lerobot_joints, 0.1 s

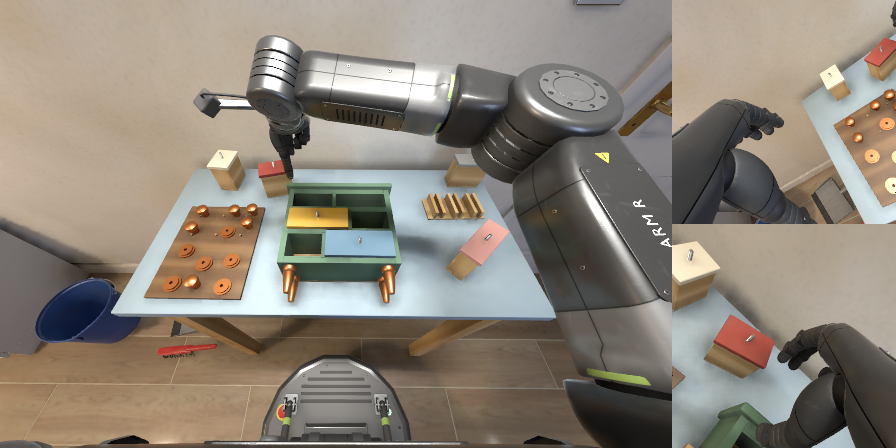R joints 109 3 -90 81 67 -79 71, 546 108 154, -1 0 -100, 98 18 -1, 66, tips 15 6 124, 23 87 126, 7 87 126, -10 40 66, -21 39 60. L joints 37 111 16 108 112 -91 22, 329 420 367, 0 0 -100, -100 0 0, 96, tips 15 12 123, 21 -106 124, 4 -106 125, -13 -107 122, -28 -104 102. Torso joints 211. Base. Head 0 46. Camera 133 3 468, 60 0 -80, 0 -100 0
{"right_j1.pos": 109.2, "right_j2.pos": 2.9, "right_j3.pos": -90.1, "right_j4.pos": 81.1, "right_j5.pos": 67.4, "right_j6.pos": -79.1, "right_j7.pos": 71.0, "right_grip.pos": 69, "right_thumb_x.pos": 15.1, "right_thumb_y.pos": 5.9, "right_thumb_z.pos": 124.4, "right_index_x.pos": 23.4, "right_index_y.pos": 87.0, "right_index_z.pos": 125.6, "right_middle_x.pos": 6.8, "right_middle_y.pos": 87.4, "right_middle_z.pos": 125.7, "right_ring_x.pos": -9.6, "right_ring_y.pos": 40.5, "right_ring_z.pos": 65.7, "right_little_x.pos": -21.4, "right_little_y.pos": 38.9, "right_little_z.pos": 59.6, "left_j1.pos": 36.8, "left_j2.pos": 110.6, "left_j3.pos": 15.9, "left_j4.pos": 107.5, "left_j5.pos": 111.9, "left_j6.pos": -91.2, "left_j7.pos": 21.9, "left_grip.pos": 100, "left_thumb_x.pos": 15.1, "left_thumb_y.pos": 12.0, "left_thumb_z.pos": 123.1, "left_index_x.pos": 21.1, "left_index_y.pos": -105.6, "left_index_z.pos": 124.2, "left_middle_x.pos": 4.0, "left_middle_y.pos": -106.2, "left_middle_z.pos": 125.3, "left_ring_x.pos": -12.6, "left_ring_y.pos": -106.9, "left_ring_z.pos": 121.5, "left_little_x.pos": -28.1, "left_little_y.pos": -104.4, "left_little_z.pos": 102.2, "t1.pos": 211.0, "forward.pos": 0.0, "left.pos": 0.0, "turn_left.pos": 0.0, "pan.pos": 0.1, "tilt.pos": 45.9}

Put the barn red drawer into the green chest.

{"right_j1.pos": 107.9, "right_j2.pos": -5.1, "right_j3.pos": -90.0, "right_j4.pos": 64.6, "right_j5.pos": 68.2, "right_j6.pos": -74.2, "right_j7.pos": 60.8, "right_grip.pos": 69, "right_thumb_x.pos": 15.2, "right_thumb_y.pos": 5.1, "right_thumb_z.pos": 124.4, "right_index_x.pos": 23.4, "right_index_y.pos": 86.9, "right_index_z.pos": 125.6, "right_middle_x.pos": 6.7, "right_middle_y.pos": 88.0, "right_middle_z.pos": 125.7, "right_ring_x.pos": -9.6, "right_ring_y.pos": 40.0, "right_ring_z.pos": 64.9, "right_little_x.pos": -21.0, "right_little_y.pos": 38.9, "right_little_z.pos": 59.4, "left_j1.pos": 36.8, "left_j2.pos": 110.7, "left_j3.pos": 15.9, "left_j4.pos": 107.5, "left_j5.pos": 112.0, "left_j6.pos": -91.2, "left_j7.pos": 22.0, "left_grip.pos": 100, "left_thumb_x.pos": 15.0, "left_thumb_y.pos": 12.0, "left_thumb_z.pos": 123.1, "left_index_x.pos": 21.1, "left_index_y.pos": -105.6, "left_index_z.pos": 124.2, "left_middle_x.pos": 3.9, "left_middle_y.pos": -106.2, "left_middle_z.pos": 125.3, "left_ring_x.pos": -12.6, "left_ring_y.pos": -106.9, "left_ring_z.pos": 121.5, "left_little_x.pos": -28.2, "left_little_y.pos": -104.4, "left_little_z.pos": 102.2, "t1.pos": 210.9, "forward.pos": 0.0, "left.pos": 0.1, "turn_left.pos": 0.0, "pan.pos": 0.1, "tilt.pos": 45.9}
